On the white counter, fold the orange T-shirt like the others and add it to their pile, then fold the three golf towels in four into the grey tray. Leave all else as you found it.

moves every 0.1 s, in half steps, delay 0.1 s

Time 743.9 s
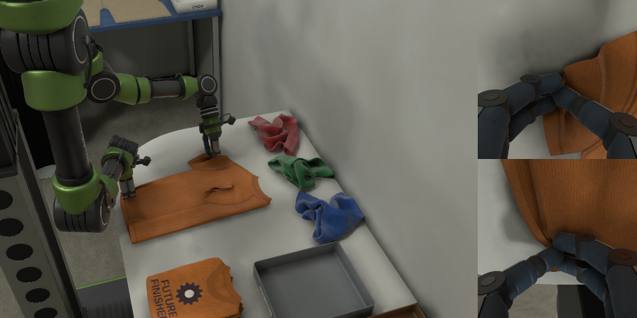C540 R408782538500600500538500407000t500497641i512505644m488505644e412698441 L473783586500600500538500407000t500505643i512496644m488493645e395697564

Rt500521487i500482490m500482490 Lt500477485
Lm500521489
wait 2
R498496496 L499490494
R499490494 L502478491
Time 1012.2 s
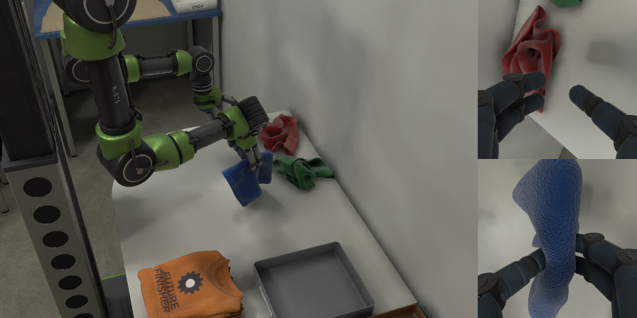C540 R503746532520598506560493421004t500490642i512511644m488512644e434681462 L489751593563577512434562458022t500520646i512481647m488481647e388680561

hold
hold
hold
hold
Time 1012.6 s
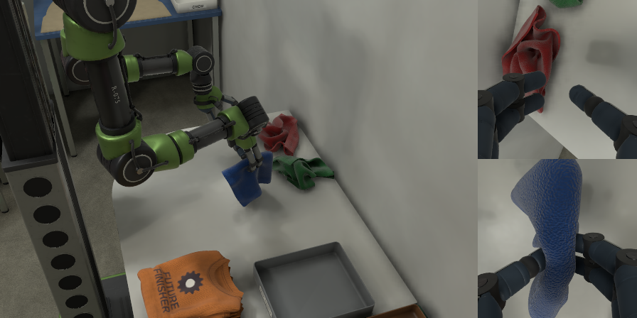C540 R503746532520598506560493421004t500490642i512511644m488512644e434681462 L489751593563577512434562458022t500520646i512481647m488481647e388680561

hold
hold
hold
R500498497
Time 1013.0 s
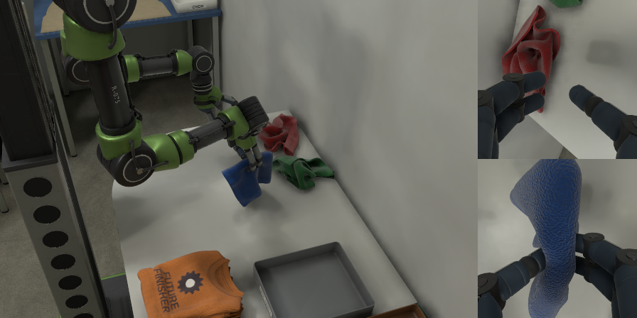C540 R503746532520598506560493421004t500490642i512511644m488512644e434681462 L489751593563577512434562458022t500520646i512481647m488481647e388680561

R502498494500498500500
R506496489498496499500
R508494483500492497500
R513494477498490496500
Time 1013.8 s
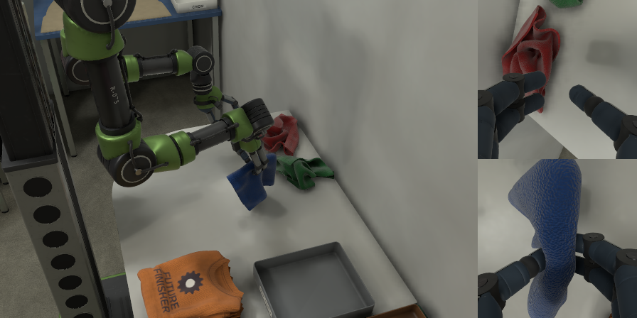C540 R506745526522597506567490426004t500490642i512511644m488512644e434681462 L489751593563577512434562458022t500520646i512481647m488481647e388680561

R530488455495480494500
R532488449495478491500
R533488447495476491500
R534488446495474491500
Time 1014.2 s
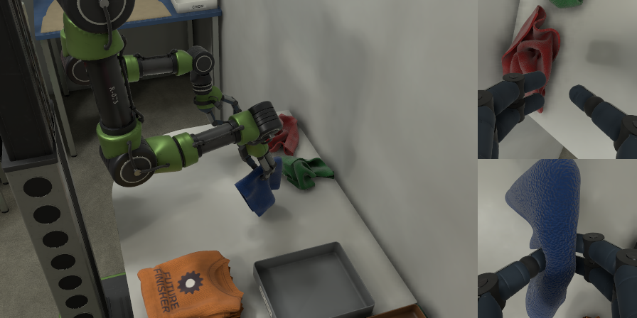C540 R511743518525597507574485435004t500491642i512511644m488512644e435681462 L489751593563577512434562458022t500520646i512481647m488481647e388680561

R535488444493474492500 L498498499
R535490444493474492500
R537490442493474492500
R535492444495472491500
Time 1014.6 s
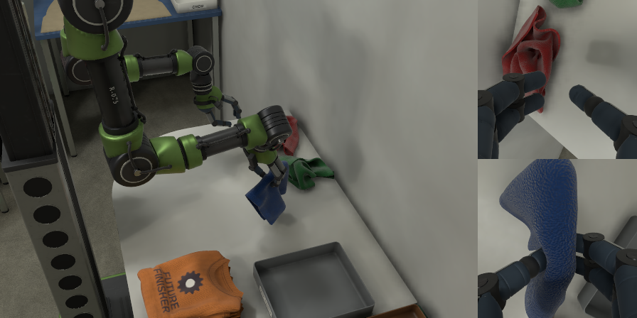C540 R517742509529596508582480447004t500491642i512511644m488512644e436681462 L489751593563577512434562458022t500520646i512481647m488481647e388680561

R535492444493472490500
R535494444493472490500i500481491
R535494444492474491500
R535494444493474492500
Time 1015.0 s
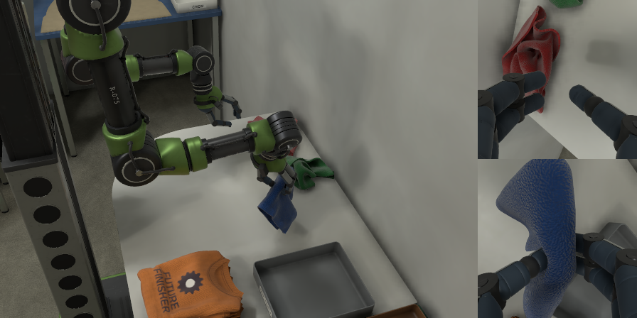C540 R524740500532594509588473461004t500491642i512511644m488512644e438681462 L489751593563577512434562458022t500520646i512481647m488481647e388680561

R534496446493474492500
R534496446493474492500
R535498444493476492500
R538498441492478494500
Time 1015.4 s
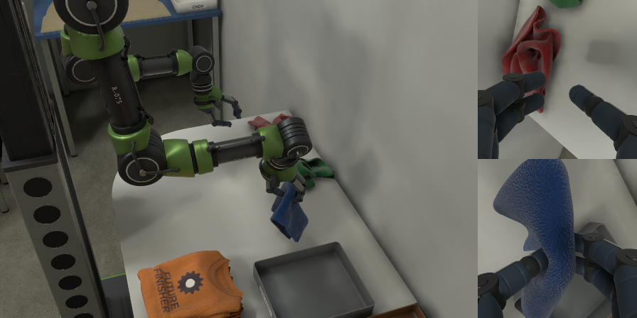C540 R530740491535593511592469475004t500491642i512511644m488512644e441680463 L489751593563577512434562458022t500520646i512481647m488481647e388680561

R542500439492480494500
R543500437491482495500
R543500435492482497500
R546500434492480497500
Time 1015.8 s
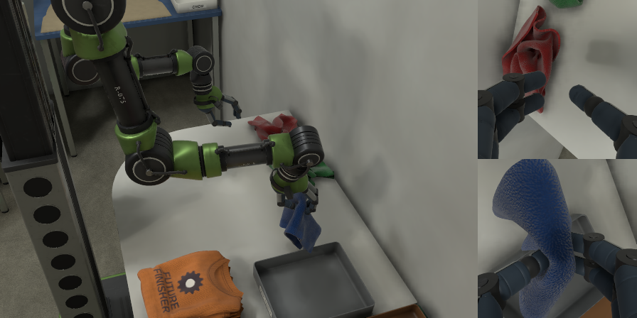C540 R537740481536592511593465487004t500491642i512511644m488512644e446680462 L489751593563577512434562458022t500520646i512481647m488481647e388680561

R544500433492480497500
R546500434491480495500
R544500436491482495500
R542502439491482495500
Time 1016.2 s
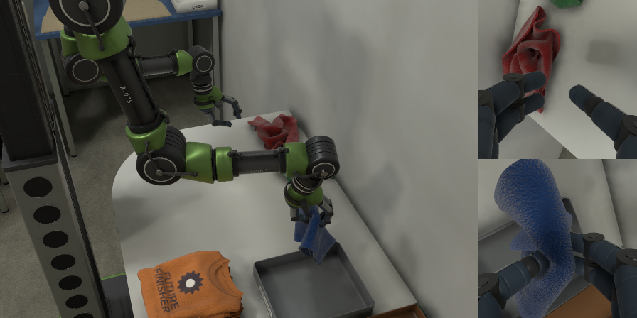C540 R544741470537592512593463499003t500491642i512511644m488512644e453678461 L489751593563577512434562458022t500520646i512481647m488481647e388680561

R540502442491480495500
R534502446491480495500
R532502452491480495500
R527504458492482497500
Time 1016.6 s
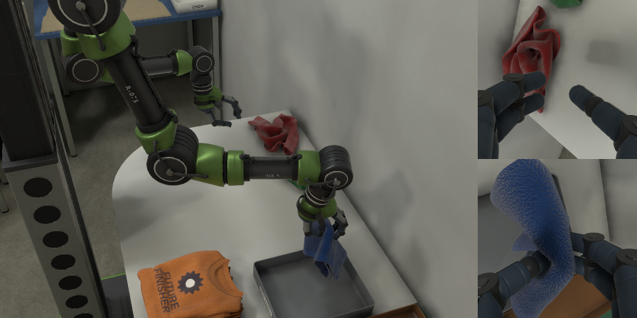C540 R550741461537592512592461510003t500491642i512512644m488512644e459677459 L489751593563577512434562458022t500520646i512481647m488481647e388680561

R524504465492480497500
R518504473494480495500
R513504483492482497500
R507506490494486498500
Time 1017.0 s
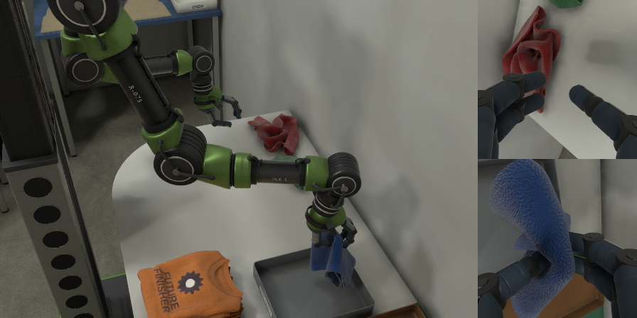C540 R555742454538592513589460523003t500491642i512512644m488512644e464675458 L489751593563577512433562458022t500520646i512481647m488481647e388680561

R502508497
R500514500496496502500
R499518502
R500524500498500503500
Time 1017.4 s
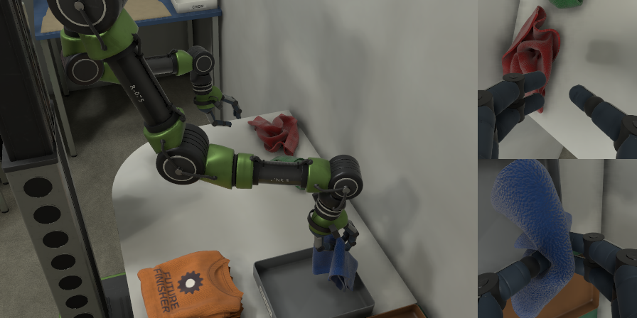C540 R556744454537592512588461528003t500491642i512511644m488512644e465675458 L489751593563577512434562458022t500520646i512481647m488481647e387680561

R500526500498500503500
R500530500499500504500
R499532502499500504500
R499532502
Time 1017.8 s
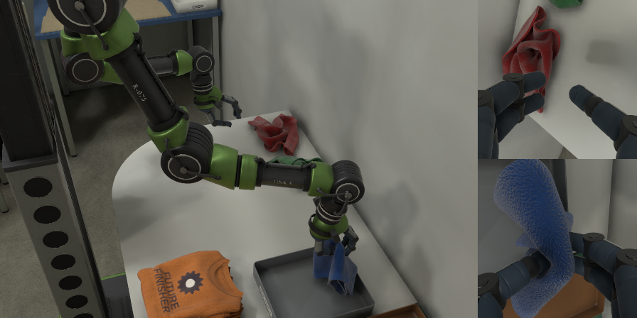C540 R557749454535593511589463528003t500491642i512511644m488512644e467674458 L489751593563577512433562458022t500520646i512481647m488481647e388680561

R497530500498500503500
R498526499
R497524500
R497520500500498503500
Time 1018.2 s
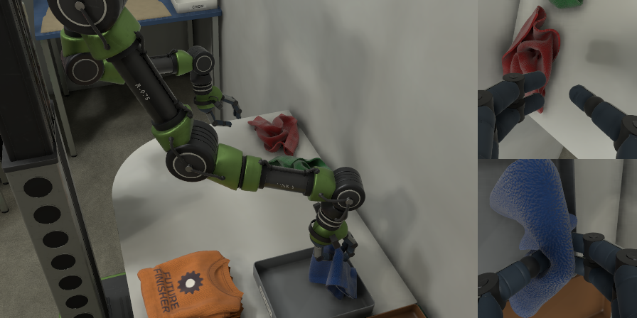C540 R557754454534594510589465528003t500491642i512511644m488512644e470673458 L489751593563577512434562458022t500520646i512481647m488481647e388680561

R497516500
R500510500
hold
R497502500
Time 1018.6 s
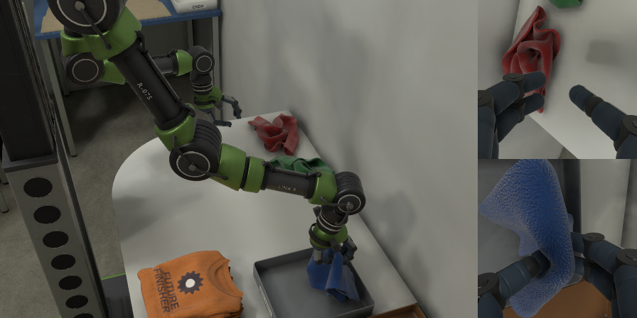C540 R557757454533594511590466528003t500491642i512511644m488512644e472672458 L489751593563577512434562458022t500520646i512481647m488481647e387680561

R497500500
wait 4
R497498500
R496498502
hold
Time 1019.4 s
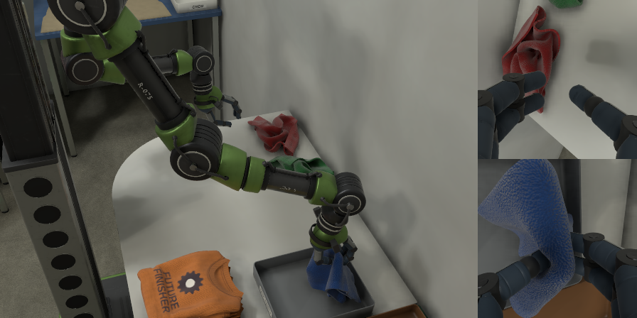C540 R557757454533594511590466528003t500491642i512511644m488512644e472672458 L489751593563577512433562458022t500520646i512481647m488481647e387680561

hold
hold
R497496500500502500500
R497492500500504500500
R494486501502508501500
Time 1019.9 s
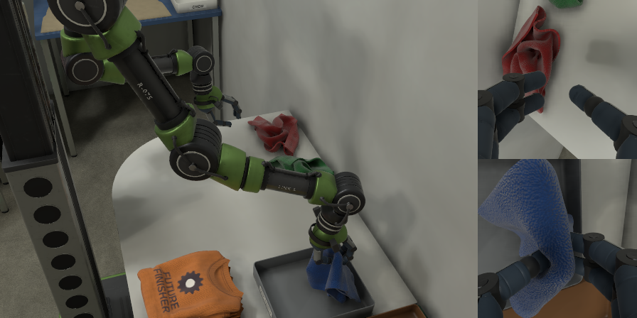C540 R556757454533594511590466528003t500491642i512511644m488512644e472672458 L489751593563577512434562458022t500520646i512481647m488481647e387680561

R493480500503512502500
R490474500505518504500
R488470499505522506500
R486466499508524506500
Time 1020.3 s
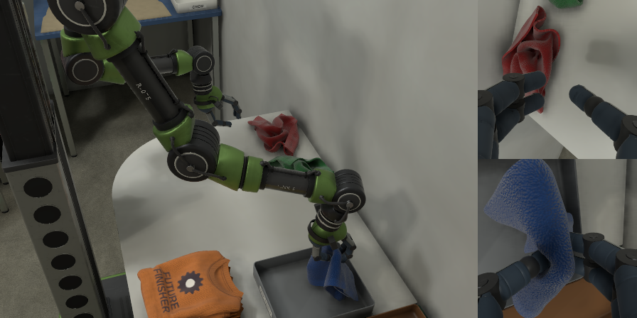C540 R555754454532594510592467520003t500491642i512511644m488512644e471672458 L489751593563577512434562458022t500520646i512481647m488481647e387680561

R486466499508526506500
R483468499508528506500
R484470501510530507500
R483474499510532507500
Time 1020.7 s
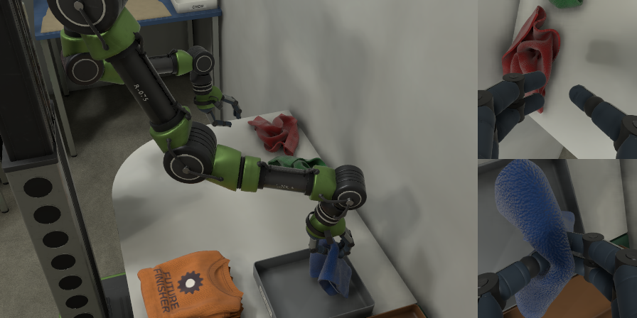C540 R553749454530595509595469504003t500491642i512511644m488512644e469673457 L489751593563577512433562458022t500520646i512481647m488481647e387680561

R484480501508532509500
R483486502507534510500
R483492502507536510500
R483496502506540512500
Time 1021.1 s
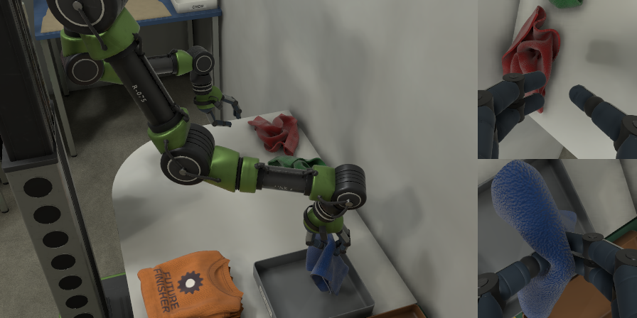C540 R551746454527596508595474485003t500491642i512511644m488512645e468674456 L489751593563577512434562458022t500520646i512481647m488481647e388680561

R483498502506542512500
R483498502505542514500
R483498502505542514500
R485498503505542514500
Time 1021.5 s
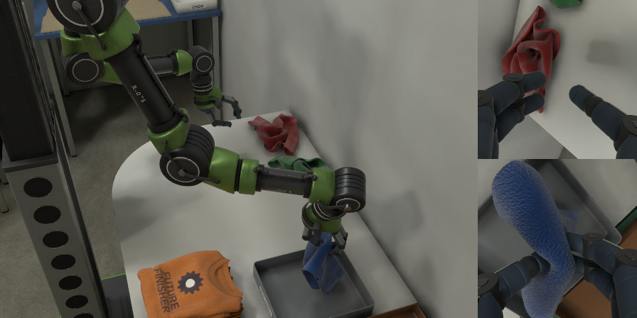C540 R548746454522597505591482462003t500491642i512511644m488512645e467674456 L489751593563577512434562458022t500520646i512481647m488481647e388680561

R485498503505542514500
R485498503505542514500
R485500503505542514500
R485500503506542512500
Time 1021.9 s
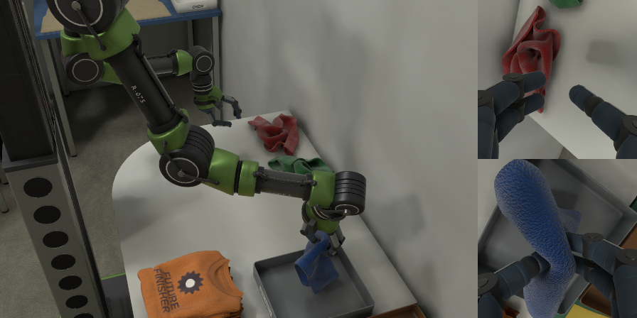C540 R546746455515599503580490441003t500491642i512511644m488512645e467674455 L489751593563577512434562458022t500520646i512481647m488481647e388680561

R483500502506542512500
R483500502505542514500
R485500503505542514500
R485500503505542514500
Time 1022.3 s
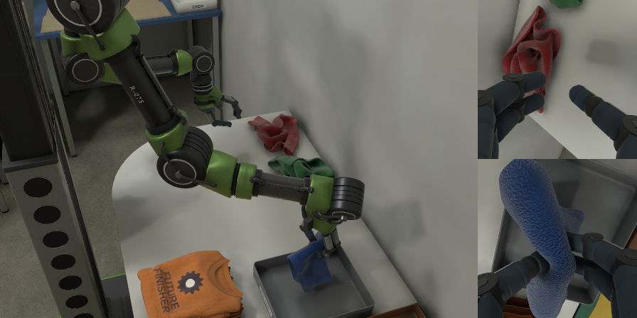C540 R544746455508600503564497424003t500491642i512511644m488512645e466674454 L489751593563577512434562458022t500520646i512481647m488481647e388680561

R484500505506540512500
R485502503506538512500m500480491
R486502505504536511500
R488500503504532511500
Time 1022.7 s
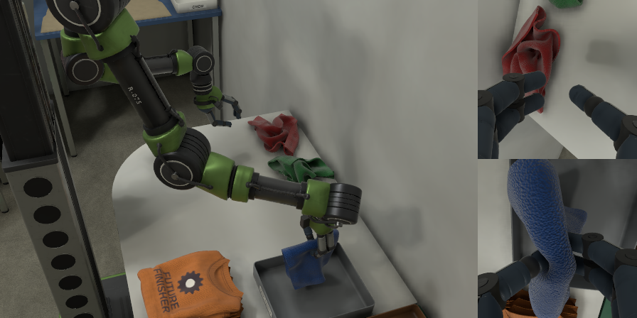C540 R541747456502600505545503411003t500491642i512511644m488512645e465675454 L489751593563577512433562458022t500520646i512481647m488481647e388680561

R490500503504526508500
R493500502504520505500
R493500502502514504500
hold
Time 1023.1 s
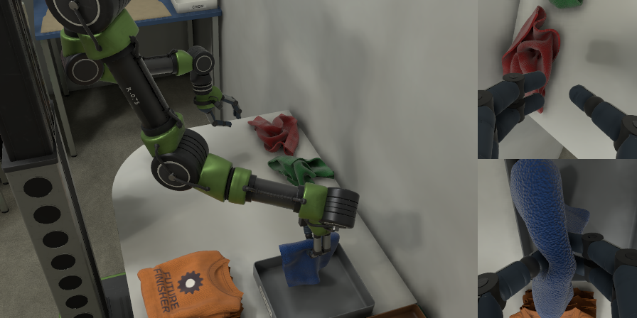C540 R540747456498600507532507406003t500491642i512510644m488512645e464675454 L489751593563577512434562458022t500520646i512481647m488481647e388680561

hold
hold
hold
hold
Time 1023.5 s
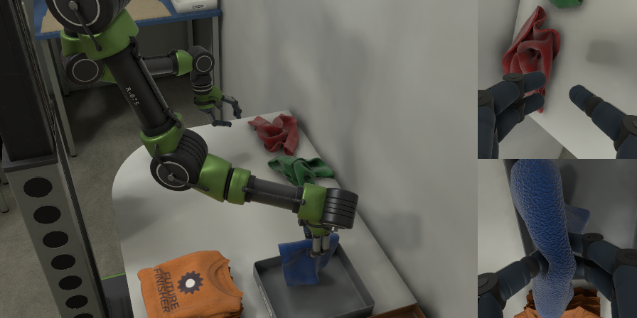C540 R540747457498600507530507405003t500491642i512510644m488512645e463675454 L489751593563577512434562458022t500520646i512481647m488481647e388680561

hold
hold
hold
hold
hold
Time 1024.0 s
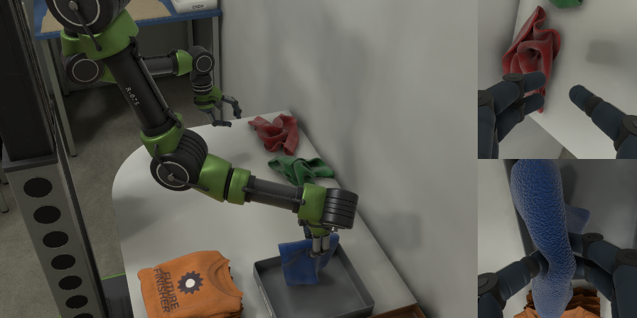C540 R540747457498600507530507405003t500491642i512510644m488512645e463675454 L489751593563577512434562458022t500520646i512481647m488481647e388680561

hold
R497494508497500498500
R493490515494500498500
R491488521492500497500
R489486524492500497500
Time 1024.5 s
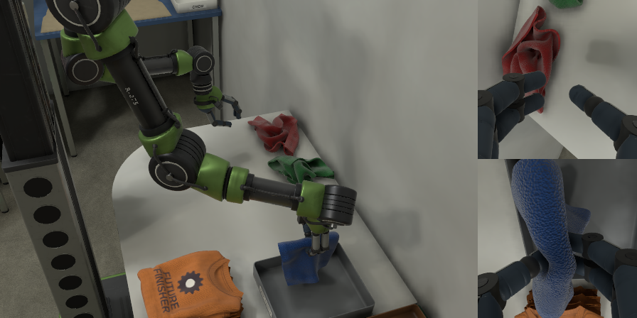C540 R539747458498600505530505405003t500491642i512510644m488512645e462676454 L489751593563577512433562458022t500520646i512481647m488481647e388680561

R489486524492500497500
R490488523494500498500
R495492516
R495496509
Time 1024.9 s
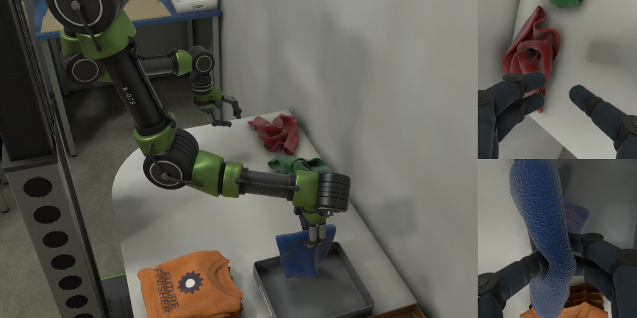C540 R538745461500600501530501405003t500491642i512510644m488512645e459677456 L489751593563577512434562458022t500520646i512481647m488481647e388680561

hold
hold
hold
hold
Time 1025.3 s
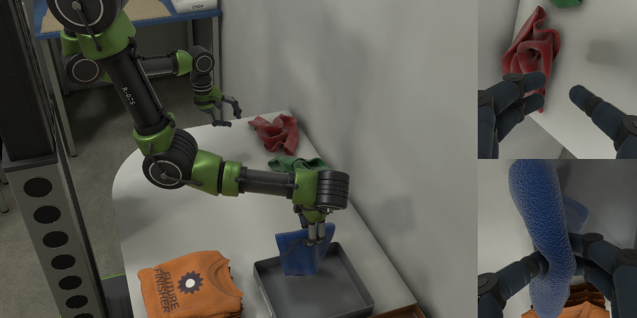C540 R538745462500600500530500405003t500491642i512510644m488512645e458677457 L489751593563577512433562458022t500520646i512481647m488481647e388680561

R497500500 L497502500
R498512499e500514500 L497514500e502514501
R498530499e500532500 L498532499e502532501
R498548499e502548501 L500548500e502548501
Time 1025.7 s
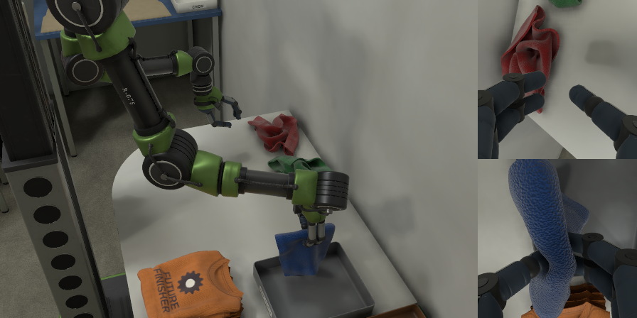C540 R538746462500600500530501405003t500491642i512510644m488512645e458677457 L489752593563577512433562458022t500520646i512481647m488481647e388680561

R497560500e502554501 L500560500e502554501
R499562502e502554501 L499562502e502556501
R499556502e502554501 L497556500e500554500
R497540500e500552500 L497540500e498552499
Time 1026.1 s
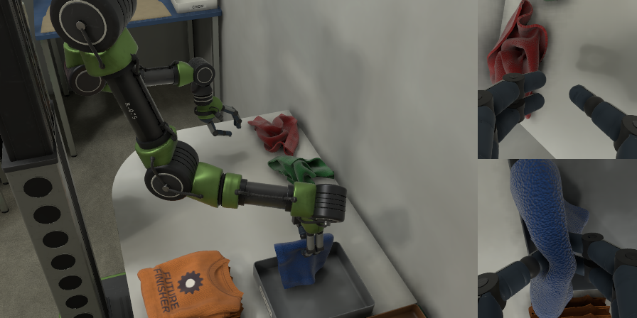C540 R538756462500600500530501405003t500491642i512510644m488512645e458685457 L490762593563577512433562458022t500520646i512481647m488481647e388689561

hold
hold
hold
hold
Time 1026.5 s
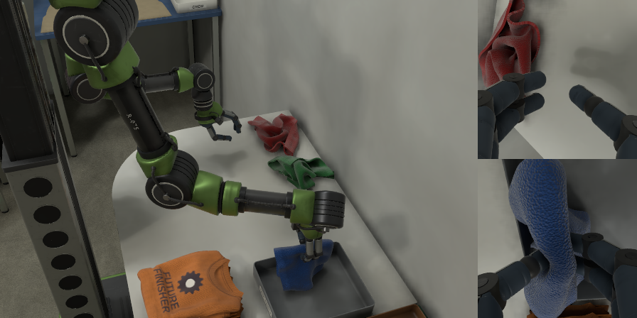C540 R538759462500600500530501405003t500491642i512510644m488512645e458692457 L489766593563576512434562458022t500520646i512481647m488481647e387695561

hold
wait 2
R501500496
R502502491
R504506485502502501500
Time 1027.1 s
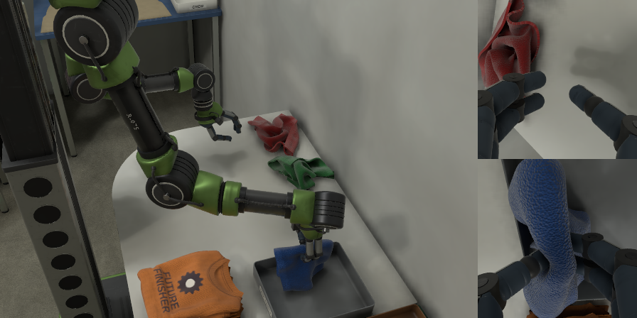C540 R538760462500600501530501405003t500491642i512510644m488512645e458692457 L489766593563577512434562458022t500520646i512481647m488481647e388695561

R506508479
R507512475504502501500
R506512472504500501500
R505516474504500501500
